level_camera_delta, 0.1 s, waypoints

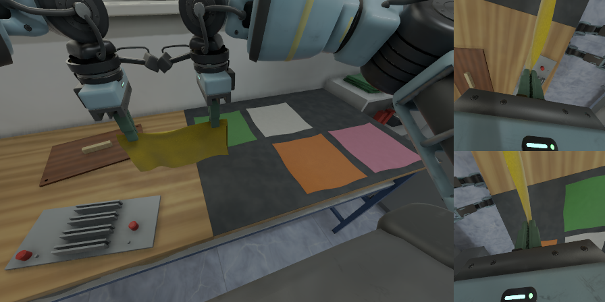R -30 231 333, 0 100 -1, -30 1 95, 2. L -208 229 280, -1 100 -1, 30 -1 -95, 2. Base. Head -18 45. Camera 482, 0 71 71, 100 0 0

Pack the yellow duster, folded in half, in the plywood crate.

R500501500500501499502 L500501500500500500502 B504544500 E498499
